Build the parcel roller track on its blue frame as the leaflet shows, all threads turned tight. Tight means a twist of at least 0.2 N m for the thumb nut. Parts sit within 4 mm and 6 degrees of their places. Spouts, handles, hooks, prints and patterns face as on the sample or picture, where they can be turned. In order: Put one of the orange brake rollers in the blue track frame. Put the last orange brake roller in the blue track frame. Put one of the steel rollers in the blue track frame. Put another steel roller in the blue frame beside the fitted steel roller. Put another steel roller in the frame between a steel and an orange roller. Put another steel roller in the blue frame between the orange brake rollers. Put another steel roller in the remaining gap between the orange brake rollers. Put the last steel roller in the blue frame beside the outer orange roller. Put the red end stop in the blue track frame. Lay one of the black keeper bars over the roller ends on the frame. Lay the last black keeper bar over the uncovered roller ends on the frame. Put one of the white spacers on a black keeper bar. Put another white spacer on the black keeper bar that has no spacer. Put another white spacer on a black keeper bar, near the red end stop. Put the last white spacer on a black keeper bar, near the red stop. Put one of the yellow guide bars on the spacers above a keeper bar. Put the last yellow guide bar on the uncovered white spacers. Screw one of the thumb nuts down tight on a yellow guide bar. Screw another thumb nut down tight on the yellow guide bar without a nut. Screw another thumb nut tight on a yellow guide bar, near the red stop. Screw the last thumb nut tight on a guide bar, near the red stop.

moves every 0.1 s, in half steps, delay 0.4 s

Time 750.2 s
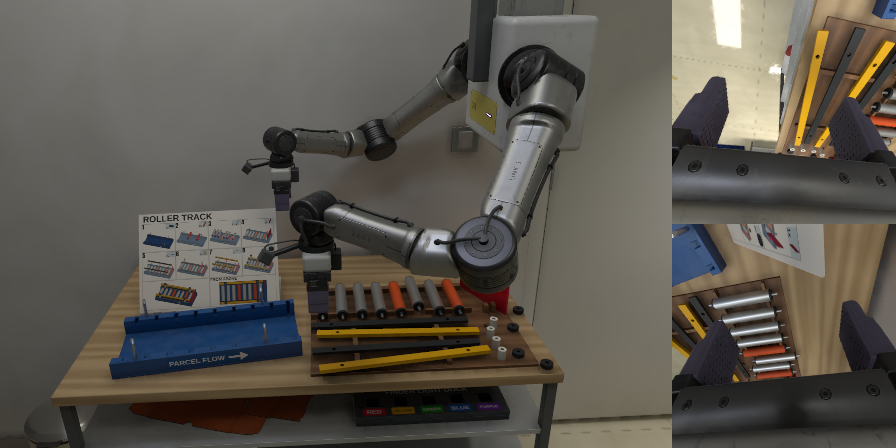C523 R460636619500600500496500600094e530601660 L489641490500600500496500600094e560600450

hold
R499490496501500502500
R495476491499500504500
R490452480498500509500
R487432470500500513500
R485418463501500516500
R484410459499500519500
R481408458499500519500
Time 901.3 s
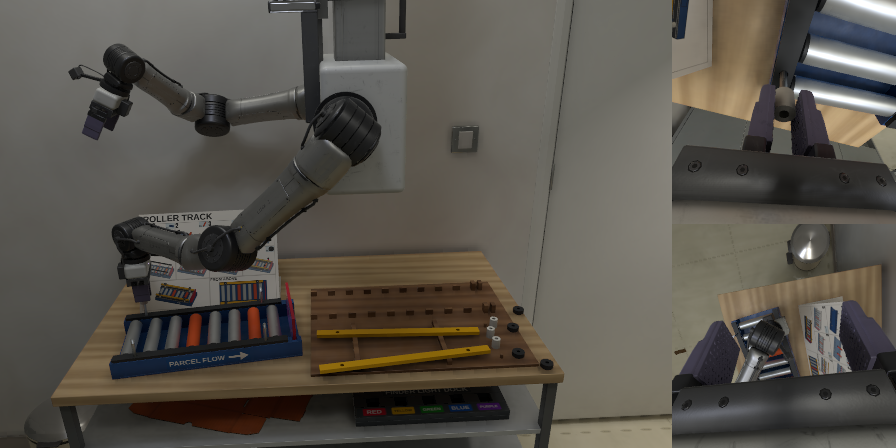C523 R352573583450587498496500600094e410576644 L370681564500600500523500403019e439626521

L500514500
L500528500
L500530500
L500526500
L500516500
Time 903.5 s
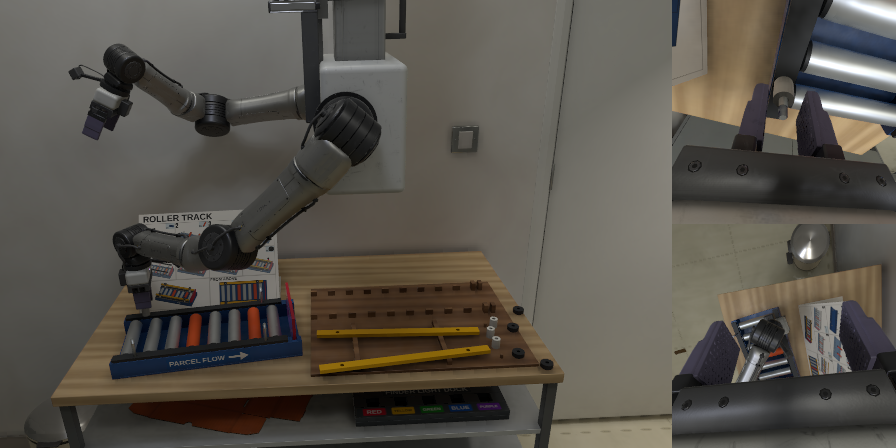C523 R352573583450587498496500600094e410576644 L370683564500600500523500403029e439626521

L609504486
L611506486
L612506485e581548465
L612504485e584542467
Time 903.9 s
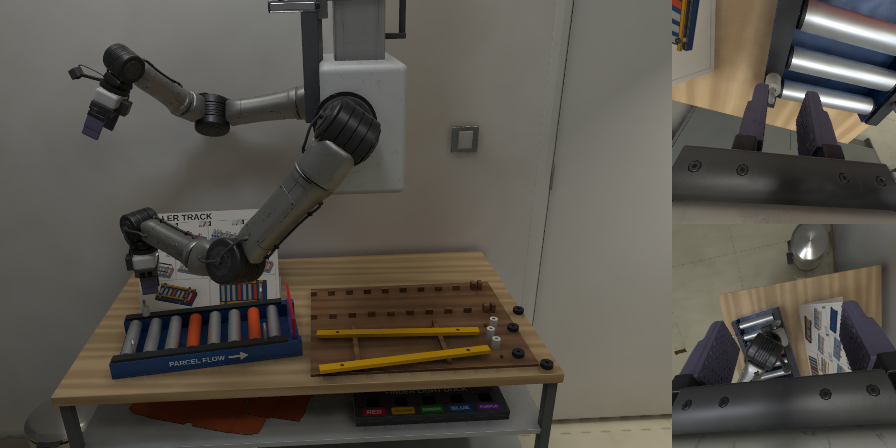C523 R352573583450587498496500600094e410576644 L379673563500600500523500403029e445633515

L612504485e582534467
L611504486e582528467
L611506486e582524467
L612506485e581520465
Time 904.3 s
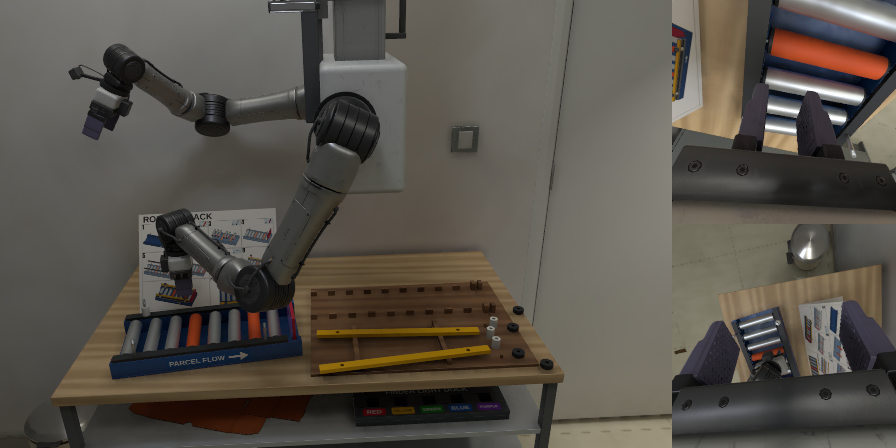C523 R352573583450587498496500600094e410576644 L402674559500600500523500403029e462644506

L612506485499500498505e581516465
L611504486e584510467
L609504486e584504467
L611504486e583500465
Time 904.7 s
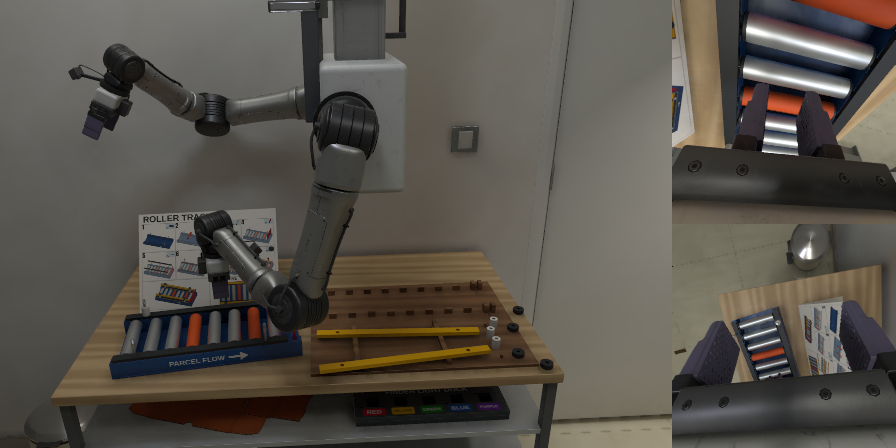C523 R352573583450587498496500600094e410576644 L426674556500600500523500403029e480651499

L611504486e583496463
L610504484500500500500e582490461
L608506484e582484459
L611510486e580478460
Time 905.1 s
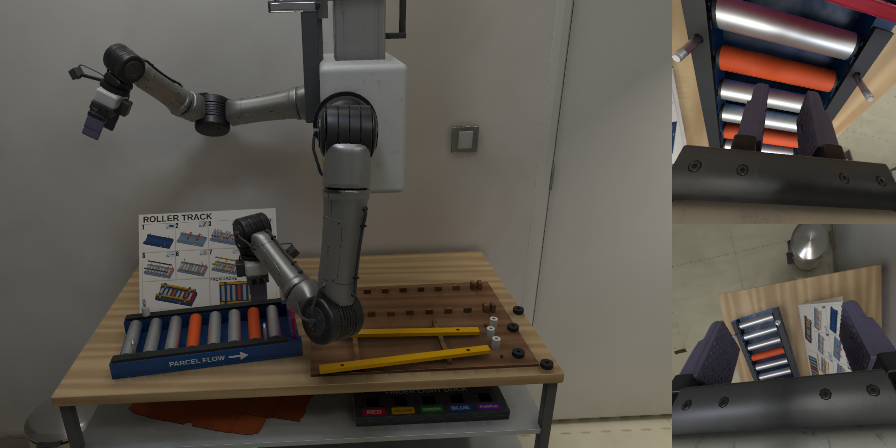C523 R352573583450587498496500600094e410576644 L450675553500600500523500403034e498653491

L611512486e580472460
L609514486
L609514486
L608514484
